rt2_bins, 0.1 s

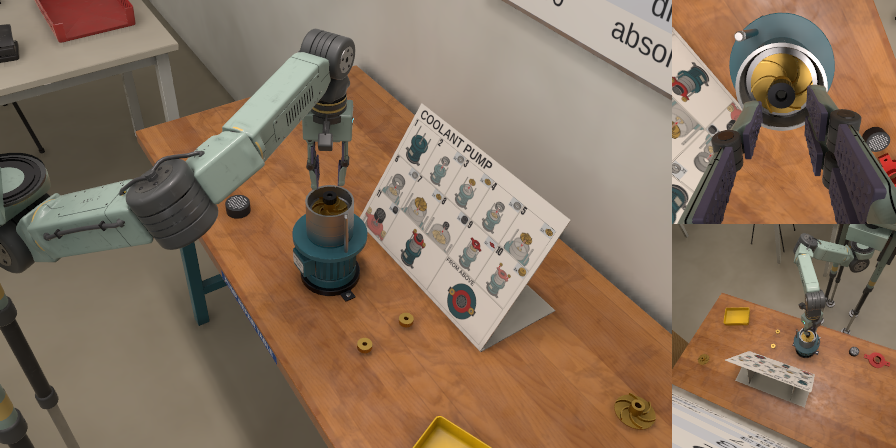R 751 -37 1012, 0 0 -100, -90 43 0, 35. Base. Camera 390 -959 1809, 28 68 -68, 93 -38 0

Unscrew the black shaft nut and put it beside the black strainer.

0 128 128 119 129 128 127 182 128 128 128
